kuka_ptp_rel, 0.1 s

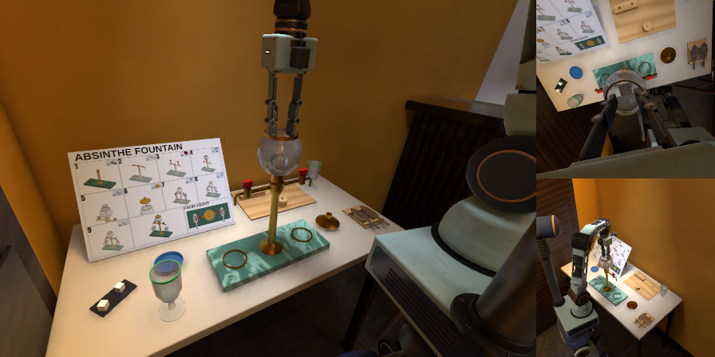R joints -7 8 35 105 -5 69 31, 352 262 385, 1 0 -100, 22 -98 0, 39. Torso joints 392. Base. Camera -164 459 535, 84 -28 -46, -29 -96 6

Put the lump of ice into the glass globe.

PTP_REL {A1 0.48, A2 0.42, A3 -0.78, A4 -2.03, A5 -0.08, A6 1.59, A7 1.15}
GRIP(39.0)
